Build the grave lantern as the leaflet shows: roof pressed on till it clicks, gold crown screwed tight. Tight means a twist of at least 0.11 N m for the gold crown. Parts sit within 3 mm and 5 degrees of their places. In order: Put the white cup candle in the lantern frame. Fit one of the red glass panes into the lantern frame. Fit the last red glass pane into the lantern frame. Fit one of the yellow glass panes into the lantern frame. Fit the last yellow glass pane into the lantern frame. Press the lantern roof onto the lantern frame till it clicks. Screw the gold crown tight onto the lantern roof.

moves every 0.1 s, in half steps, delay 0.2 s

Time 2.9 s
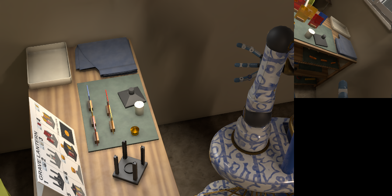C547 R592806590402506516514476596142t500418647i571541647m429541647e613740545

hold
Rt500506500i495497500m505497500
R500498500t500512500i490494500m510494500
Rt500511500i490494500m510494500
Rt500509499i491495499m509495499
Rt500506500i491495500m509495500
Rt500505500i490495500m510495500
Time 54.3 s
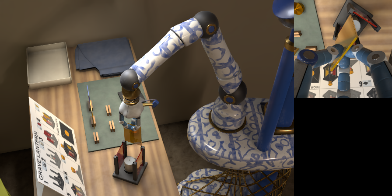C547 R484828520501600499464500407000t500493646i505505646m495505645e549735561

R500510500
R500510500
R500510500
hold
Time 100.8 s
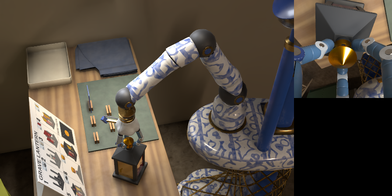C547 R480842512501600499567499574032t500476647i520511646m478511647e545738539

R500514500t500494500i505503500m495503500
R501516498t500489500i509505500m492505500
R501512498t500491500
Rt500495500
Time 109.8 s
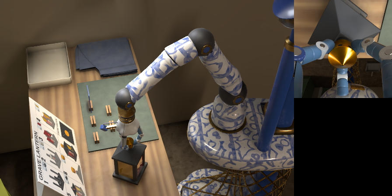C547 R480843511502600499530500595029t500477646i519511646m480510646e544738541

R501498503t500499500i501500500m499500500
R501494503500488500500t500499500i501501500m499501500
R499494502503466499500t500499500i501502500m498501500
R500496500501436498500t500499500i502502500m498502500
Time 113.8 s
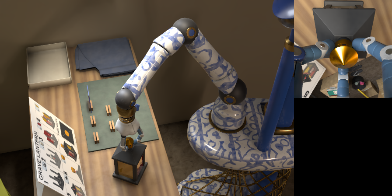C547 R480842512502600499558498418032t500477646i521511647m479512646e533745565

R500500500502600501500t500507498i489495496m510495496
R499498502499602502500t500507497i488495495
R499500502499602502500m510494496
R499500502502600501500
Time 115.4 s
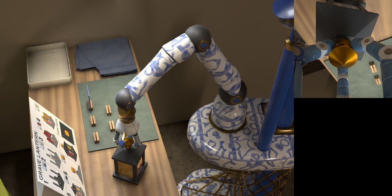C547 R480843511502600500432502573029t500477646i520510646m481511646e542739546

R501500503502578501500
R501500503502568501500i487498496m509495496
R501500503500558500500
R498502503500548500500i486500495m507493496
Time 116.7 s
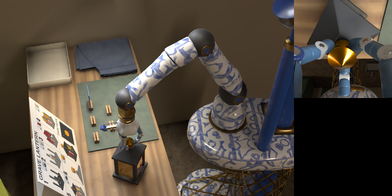C547 R480843512501600499530500595029t500477646i520507646m481514646e544738540

Rt500499500i501501500m499501500
R502492501t500499500i501501500m498501500
R502476501t500498500i501502500m497500500
R502456501t500498500i502502500m497501500
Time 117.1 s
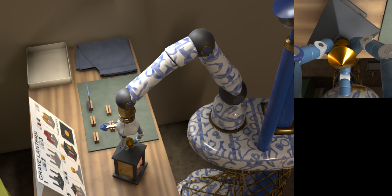C547 R480843512501600500532500595032t500475647i522507646m481515646e544738540

R510438499499500502500t500491500i508507500m492503500
R524430498497500505500t500486499i512510500m487505500
R555450494491500511500t500483500i515512500m484507500
R583474490487500518500t500489500m488505500
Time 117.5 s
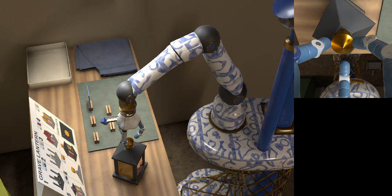C547 R481833511500600499532501595044t500469647i526512646m476517647e549736542

R601486488484500523500i506505500
R602488487484500523500m497501500
R591492489486500520500
R576494490488500516500
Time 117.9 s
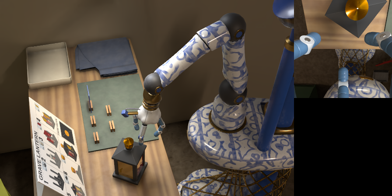C547 R499827509485598489531515594073t500455647i539522646m462522647e570729549

R555496494491498511500
R535496496494498506500
R518498497
hold
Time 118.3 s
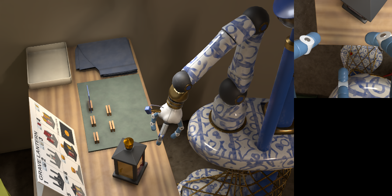C547 R514825508474595481528526592073t500455647i539522647m462523647e591728557

hold
hold
hold
hold
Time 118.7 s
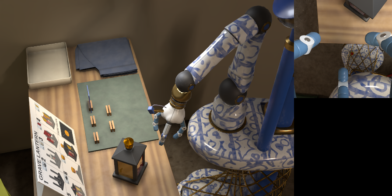C547 R515825507474594480528527592073t500455647i539522647m462523647e594728558

hold
hold
hold
hold
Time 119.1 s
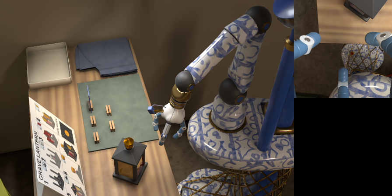C547 R515825507474595480528527592073t500455647i539522647m462523647e593728558

hold
hold
hold
hold
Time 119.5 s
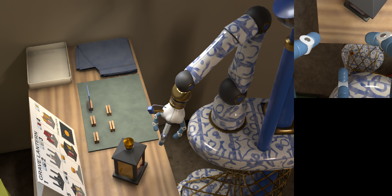C547 R515825507474595480528527592073t500455647i539522647m462523647e593728558

done
